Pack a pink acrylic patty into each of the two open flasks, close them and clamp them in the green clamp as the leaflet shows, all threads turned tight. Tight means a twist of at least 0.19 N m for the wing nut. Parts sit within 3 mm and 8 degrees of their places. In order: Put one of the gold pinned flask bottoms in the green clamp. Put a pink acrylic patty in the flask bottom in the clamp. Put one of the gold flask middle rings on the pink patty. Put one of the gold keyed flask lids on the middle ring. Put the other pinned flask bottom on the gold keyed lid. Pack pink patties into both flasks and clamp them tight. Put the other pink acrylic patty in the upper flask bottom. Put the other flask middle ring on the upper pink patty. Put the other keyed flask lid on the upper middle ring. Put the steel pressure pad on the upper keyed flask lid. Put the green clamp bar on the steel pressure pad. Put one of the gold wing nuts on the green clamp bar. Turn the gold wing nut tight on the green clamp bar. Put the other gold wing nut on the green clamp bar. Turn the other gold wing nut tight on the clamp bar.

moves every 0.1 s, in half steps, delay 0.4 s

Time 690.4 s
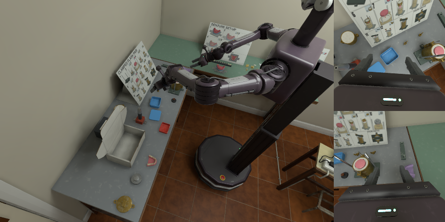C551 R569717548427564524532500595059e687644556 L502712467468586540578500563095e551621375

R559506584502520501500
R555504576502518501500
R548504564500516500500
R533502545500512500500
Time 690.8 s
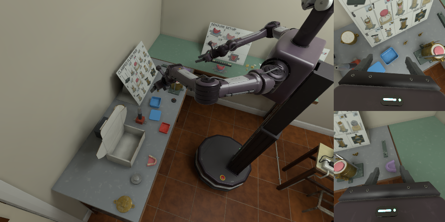C551 R584718569433565537548500588059e701640557 L503711467468586540578500563095e551621375

R521500527500508500500
R511500512
R505500504
hold
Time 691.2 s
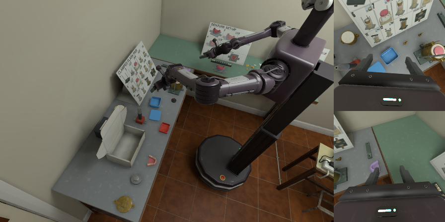C551 R595719583438564545558500581059e708639556 L503711467467586540578500563095e551621375

hold
hold
hold
R501498496
hold
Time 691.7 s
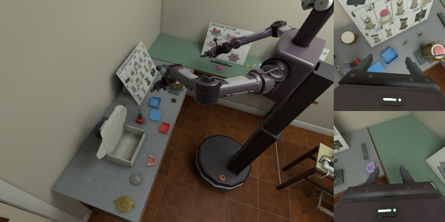C551 R596720585439564546560500580059e708639556 L503711467467586540578500563095e551621375

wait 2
B502502500
B509508500
R499500498 B519517500
B528526500
B535533500
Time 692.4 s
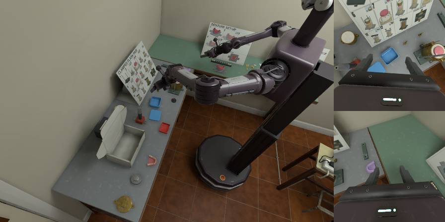C551 R596719585438564546560500580059e708639556 L502711467467586540578500563095e551621375

B540538500
B543540500
B542540500
B539537500
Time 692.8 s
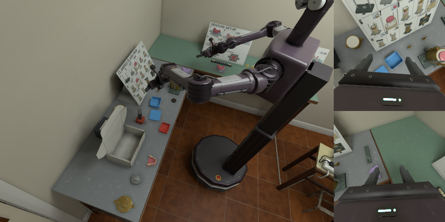C551 R584720584438564545560500580059e698639556 L490711467467586540578500563095e541621375

B535532500
B529526500
B520519500
B511510500
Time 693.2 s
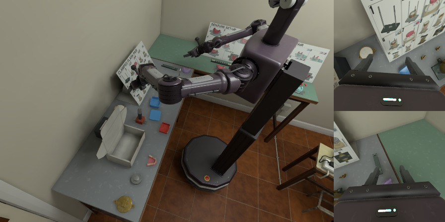C551 R554720582439564546560500580059e667639553 L461712465468586540578500563095e510621372

hold
hold
hold
hold
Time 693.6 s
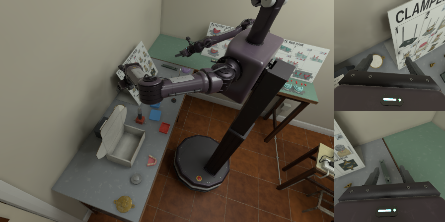C551 R540720581439565546560500580059e655639553 L447712464468586540578499563095e497620371

hold
hold
hold
hold
